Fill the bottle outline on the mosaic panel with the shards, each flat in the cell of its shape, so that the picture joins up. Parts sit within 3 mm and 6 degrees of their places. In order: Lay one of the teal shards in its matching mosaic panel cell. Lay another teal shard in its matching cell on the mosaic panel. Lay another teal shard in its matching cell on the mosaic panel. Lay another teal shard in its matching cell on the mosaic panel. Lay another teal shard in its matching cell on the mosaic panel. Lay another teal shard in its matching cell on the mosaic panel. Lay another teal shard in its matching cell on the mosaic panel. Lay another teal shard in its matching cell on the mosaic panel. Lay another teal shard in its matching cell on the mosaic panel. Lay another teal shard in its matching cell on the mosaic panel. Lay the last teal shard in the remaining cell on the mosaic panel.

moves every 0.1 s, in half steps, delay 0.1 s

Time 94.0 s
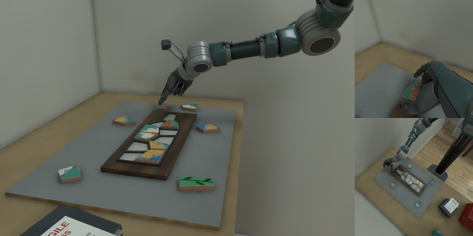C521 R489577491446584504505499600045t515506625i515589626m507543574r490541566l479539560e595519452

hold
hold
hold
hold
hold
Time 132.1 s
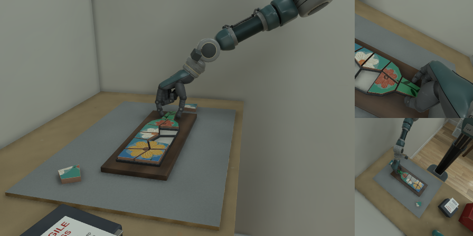C521 R496580461496596474402502521030t515516625i515577626m507544566r490541558l479540553e594495470

Ri500508500m499500506l500500502
Rr500500502l500500502
hold
Rr500500502
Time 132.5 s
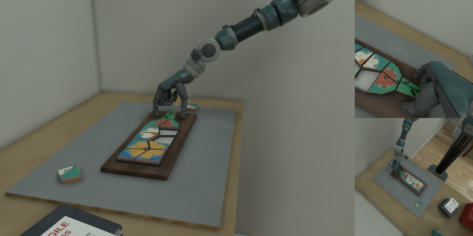C521 R496580461496596474402502521045t515506625i515588626m506544573r490541562l478539556e594495470

R501496497r500500502l500500502
R501488497r500500502
R501480497m500500501r500500502
R505474502l501500501
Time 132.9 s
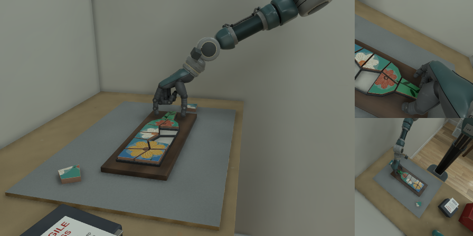C521 R496578461496596474402502521045t515505625i515588626m506544574r490541565l478539559e595494471

R508470510500498500500r500499501
R521470535500492500500
R533474560501486502500
R544484586503484501500
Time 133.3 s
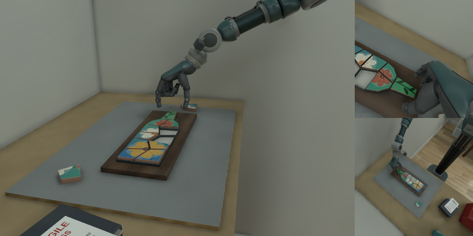C521 R499573467497596474401502517045t515505625i515588626m506544575r490540566l479539559e597490473

R551498598503482501500
R551510593503480501500
R544520581503482503500
R532524556503486501500
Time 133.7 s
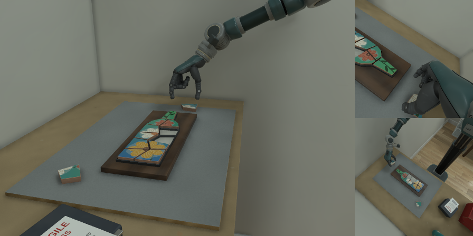C521 R510574489499597475400500503045t515505625i515588626m506544575r490540566l479539559e600490472

R520524533
R509514511
R504506500501498502500
hold
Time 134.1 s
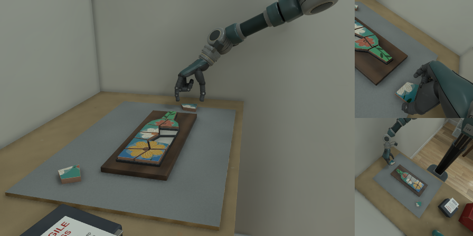C521 R512578494500597475400500499045t515505625i515588626m506544575r490540566l479539559e599493471

R501498497
hold
R501510497t500503500i500496500
R503524497
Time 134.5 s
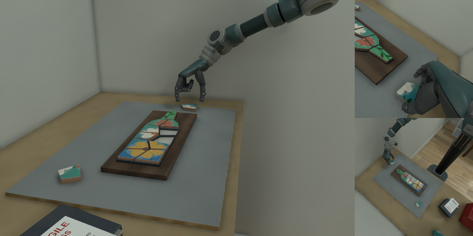C521 R512578494500597476400499499045t515505625i515588626m506544575r490540566l479539559e599494471

R503524497502498499500t500503500
R500514496t500503500i500496500
R501508497t500503500i500496500
R503508497t500503500i500496500
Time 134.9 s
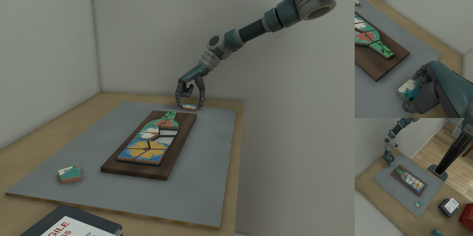C521 R512583493500597476400500498038t515510625i515582626m506544575r490540566l479539559e596497469

R501506497t500503500i500495500
R501506497t500503500i500495500
R501504497t500503500i500495500
Rt500504500i500494500
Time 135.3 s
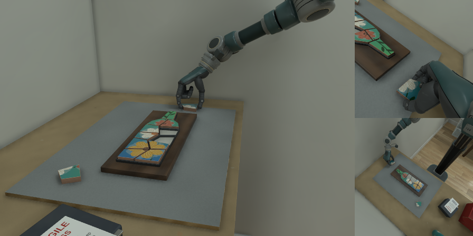C521 R512584494500597476400500498034t516512625i515577626m506544575r490540566l479539559e596498468

Rt499501500i500497500
Rt500508499i501492498m500500498r500501499l500500499
R501490491500504500500t500515498i501486497m500500497r500500497l500500497
R499474483500510500500t500519497i501484496m500500497
R494466470500520500500t501520497i501483497m500500497r500500497l501500497e532462519
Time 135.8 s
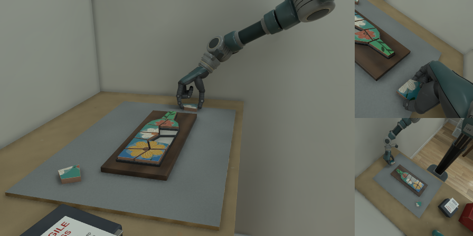C521 R512583493500597476400500500031t515513624i515575625m506544572r490540564l479539557e598496470

R492470456500528500500m500500497r500500497e528448525
R491474447500534500500m500500497r500500497l501501498e519444525
R490478450500534500500i503482496m500500497r500500497l500500498e510448520
R491484456498528501500e499464513
